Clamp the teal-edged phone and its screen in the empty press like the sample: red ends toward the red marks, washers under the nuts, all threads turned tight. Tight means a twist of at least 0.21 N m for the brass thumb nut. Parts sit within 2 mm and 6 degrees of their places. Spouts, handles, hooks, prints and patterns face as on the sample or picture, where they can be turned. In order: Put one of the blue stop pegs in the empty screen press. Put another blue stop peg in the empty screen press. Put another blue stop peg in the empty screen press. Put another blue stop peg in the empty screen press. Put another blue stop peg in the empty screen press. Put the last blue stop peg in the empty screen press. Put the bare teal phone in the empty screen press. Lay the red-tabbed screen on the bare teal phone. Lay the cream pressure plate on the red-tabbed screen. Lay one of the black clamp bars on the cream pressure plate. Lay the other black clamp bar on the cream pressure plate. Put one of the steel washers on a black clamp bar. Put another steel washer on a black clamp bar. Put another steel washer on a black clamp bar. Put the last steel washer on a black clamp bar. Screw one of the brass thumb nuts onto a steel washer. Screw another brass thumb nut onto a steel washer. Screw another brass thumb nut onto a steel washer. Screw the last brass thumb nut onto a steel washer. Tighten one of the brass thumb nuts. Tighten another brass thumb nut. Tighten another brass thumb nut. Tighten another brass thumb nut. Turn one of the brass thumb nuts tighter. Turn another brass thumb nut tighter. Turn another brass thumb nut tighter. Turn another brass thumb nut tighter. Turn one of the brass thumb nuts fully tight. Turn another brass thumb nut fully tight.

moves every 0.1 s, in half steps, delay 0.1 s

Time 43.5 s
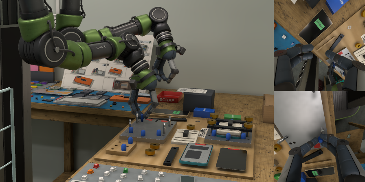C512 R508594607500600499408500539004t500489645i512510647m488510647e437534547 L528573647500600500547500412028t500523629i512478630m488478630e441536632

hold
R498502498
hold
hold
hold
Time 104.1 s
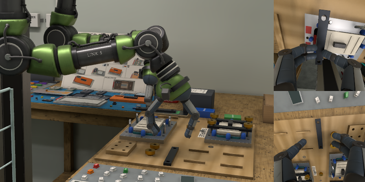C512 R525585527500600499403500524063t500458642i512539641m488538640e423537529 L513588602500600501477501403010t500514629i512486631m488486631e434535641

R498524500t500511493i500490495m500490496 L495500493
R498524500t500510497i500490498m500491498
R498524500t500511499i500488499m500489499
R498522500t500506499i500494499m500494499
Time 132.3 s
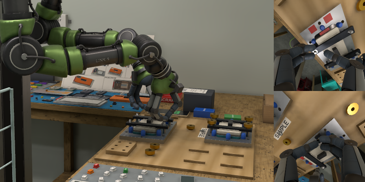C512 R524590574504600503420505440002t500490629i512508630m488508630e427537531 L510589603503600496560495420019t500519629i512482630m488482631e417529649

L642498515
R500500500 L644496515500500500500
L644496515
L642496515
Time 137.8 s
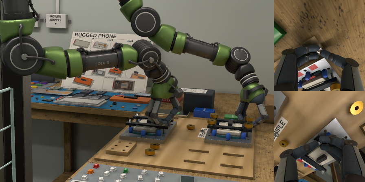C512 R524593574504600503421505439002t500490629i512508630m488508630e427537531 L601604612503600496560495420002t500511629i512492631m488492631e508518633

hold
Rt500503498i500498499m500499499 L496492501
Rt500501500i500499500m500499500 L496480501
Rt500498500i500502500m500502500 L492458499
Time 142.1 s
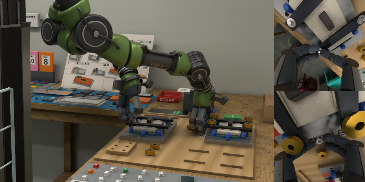C512 R556604595503600504449505414020t500481629i512518630m488518630e469523547 L498593582503600496550495413002t500510629i512492630m488492631e427530661

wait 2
Rt500503500i500496500m500496500
R498500500t500504500
Ri500495500m500495500
Rt500504500i500495500m500496500 Lt500496499i500504498m500504498
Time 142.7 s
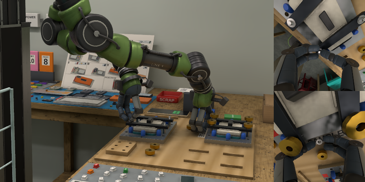C512 R556604595502600504449505414016t500483629i512516630m488516630e470522548 L498594582503600496550495413002t500510629i512492630m488492631e427530661

Rt500504501m500496501
Rt500504501i500496501m500496501
Rt500504500i500496500m500495500
Rt500505500i500495500m500495500 L498502498
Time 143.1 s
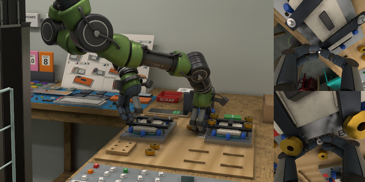C512 R557604596503600504449505414008t500487630i512511630m488512631e470522548 L498593582503600496550495413001t500511630i512492630m488492631e427530661

Rt500505500i500495500m500495500
Rt500505500i500495500m500495500
Rt500501499i500499499m500499499
Rt500503497i500498497m500497497
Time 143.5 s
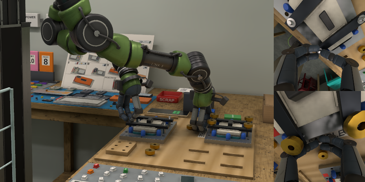C512 R557604596503600504449505414001t500490630i512508631m488508632e470522548 L498594582503600496550495413001t500511630i512492630m488492630e427530661

Rt500505496i500497497m500496497
hold
Rm500496498
hold
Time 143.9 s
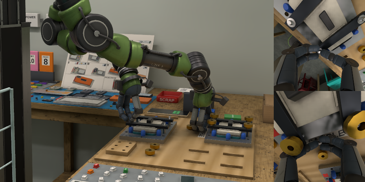C512 R557604596503600504449505414001t500489629i512508630m488508631e470522548 L498594582503600496550495413001t500511630i512492630m488492630e427530661

hold
L498500498t500498499i500502499m500502499
L498498498t500501500i500501500m500501500
Lt500502500i500498500m500498500
Lt500503500i500497500m500497500
Lt500504500i500495500m500495500
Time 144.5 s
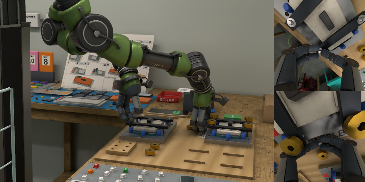C512 R557604596503600504449505414001t500489629i512508630m488508631e470522548 L497593582503600496550495413003t500512630i512491630m488491631e427530661

Lt500506500i500493500m500493500
L498498500m500494500
L498494500t500503500i500496500
L498488500
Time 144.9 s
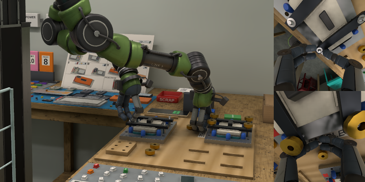C512 R557604596503600504449505414001t500489629i512508630m488508631e470522548 L497593582503600496550495413015t500517630i512485630m488485631e427530661

L500482500502500502500
L505478505
L517476516502498502500
L537478539502496502500
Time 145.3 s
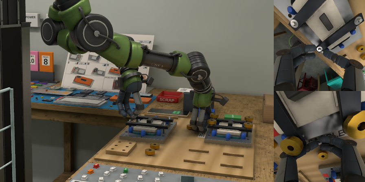C512 R557604596503600504449505414001t500489629i512508630m488508631e470522548 L498591583502600497550496413017t500518630i512484631m488484631e427530661

L557484562502492502500
L574486579502490500500
L583490590502490500500
L588490595502490500500
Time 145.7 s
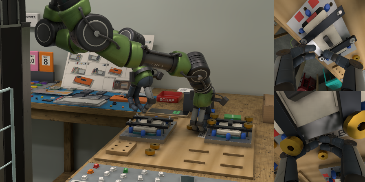C512 R557604596503600504449505414001t500489629i512508630m488508631e470522548 L508588593501600497553497416017t500518630i512484631m488484631e423531654

R497500496 L591490597504488499500
R497490496 L592490594504488501500
R493476497 L598490590504486501500
R480456499 L605488582504486501500
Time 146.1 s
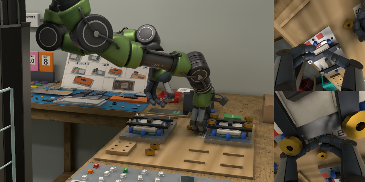C512 R556604595502600504449505414001t500489630i512508630m488508631e469523548 L521587607501600498558498419017t500518630i512484631m488484631e427533642

R457442499 L609488573502484502500
R425440498 L613486561502482500500
R398446496 L619484547502482500500
R386456496 L625482532504480499500
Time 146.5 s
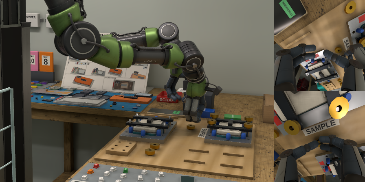C512 R549594595503600504449505414001t500489630i512508630m488508631e461527545 L542585621500600499566499425017t500518630i512484631m488484631e442536636

R390466496 L627482520502478500500
R414480496 L622482502502478500500
R441494497 L612484494502480498500
R467500499 L589486488502484498500
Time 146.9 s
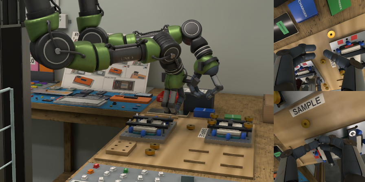C512 R532589595503600504449505414001t500489630i512508630m488508631e445534540 L564582624499600500575501434017t500518630i512484631m488484631e463536636

R484502501 L561490488
L531494491500494498500
hold
hold
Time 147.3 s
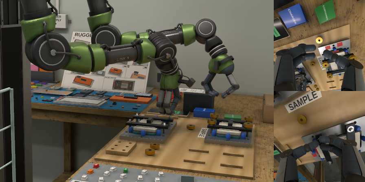C512 R530590595503600504449505414001t500489630i512508630m488508631e442534539 L574581623500600501579501438017t500518630i512484631m488484631e474534636

hold
hold
hold
hold
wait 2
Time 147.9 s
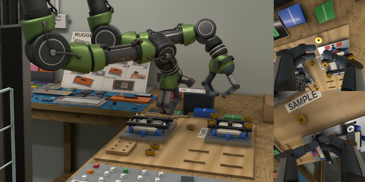C512 R530590595502600504449505414001t500489630i512508630m488508631e442534539 L574581623500600500579500439017t500518630i512484631m488484631e474534636

R498506498
R498514498500498500500
R500520498
R500520498
hold
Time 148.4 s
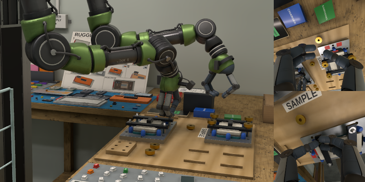C512 R530592595502600504450505413001t500489630i512508630m488508631e442534539 L574581623500600500579500439017t500518630i512484631m488484631e474534636

hold
hold
hold
Lt500507506i500493506m500493506
Lt500525516i500476516m500476516
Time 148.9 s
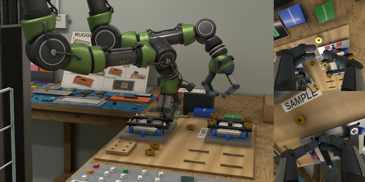C512 R530593595502600504450505413001t500489630i512508630m488508631e442534539 L574581623500600500579500439017t500518630i512484631m488484631e474534636

Lt500545517i500455517m500455517
Lt500547511i500450510m500450510
Lt500532502
Lt500516498m500482497
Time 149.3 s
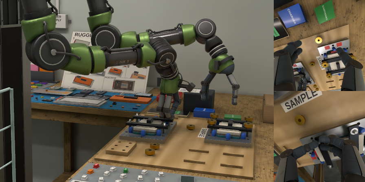C512 R530593595502600504450505413001t500489630i512507630m488508631e442534539 L574581623500600500579500439109t500563648i512437649m488437649e474534636

Lt500508498i500494498m500494498
R498500498
Lt500497499i500503499m500503500
Rt500502498i500500499m500499498 Lt500488500i500511500m500512500
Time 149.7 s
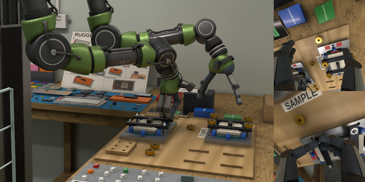C512 R530593595502600504450505413001t500489630i512507630m488508631e442534539 L574581623500600500579500439126t500575646i512427647m488427647e474534636

R498498498t500497499i500505500m500504499 Li500512500
Rt500493500i500509500m500508500 L498502500t500490499i500511499m500511499
Rt500493501i500509501m500509501 L498504500t500490499i500511499m500510499
Rm500506501 L498508500t500490500i500511500m500511500
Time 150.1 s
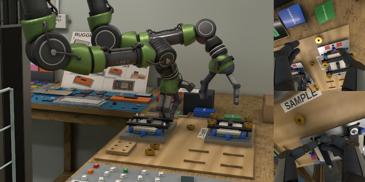C512 R530593595502600504450505413010t500486629i512513630m488512630e442534539 L574581623500600500579500439104t500561646i512441647m488440647e474534636

Ri500502500 L498510498t500488500i500513500m500512500
R498496500 L498512498t500488500i500513500m500513500
R498494500 L498514498t500489500i500512500m500512500
R498486500 L498518500t500489500i500512500m500512500
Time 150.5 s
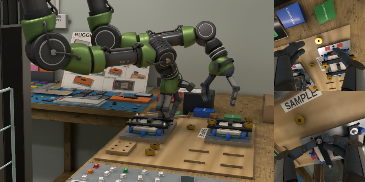C512 R530593595502600504450505413017t500482630i512516630m488516631e442534539 L574583623500600500579500439079t500550646i512453646m488452647e474534636

R497480496 L498520500t500488500i500512500m500512500
R494474487498496500500 L496522501t500488500i500512500m500512500
R489474471498492502500 L496522499t500488500i500512500m500512500
R482476440496480503500 L498520498t500498500i500501500m500501500
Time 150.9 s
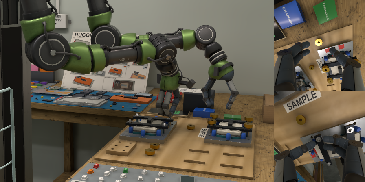C512 R529590594502600504451504413017t500482630i512516630m488516631e442534538 L574587623500600500579500439049t500534646i512468646m488468647e474534636

R473478409496472503500 L498518498t500495499i500504500m500504500
R465480386496462501500 L498516498t500498500i500500501m500501500
R461482373498458500500 L498512498t500495499i500504500m500504500
R460482367498456500500 L498508498t500497500
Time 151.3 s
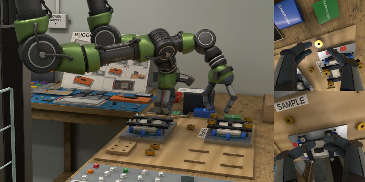C512 R525587579501600502466502406017t500482630i512516630m488517631e437536534 L574590623500600500579500439040t500529645i512472647m488472647e474534636

R460480365496456501500 L498508498
R458480365496456501500 Lt500495499i500505499m500504499
R458482365496456501500 L498504500t500499500i500501500m500501500
R461484371498458502500 Lt500496499i500504499m500504499
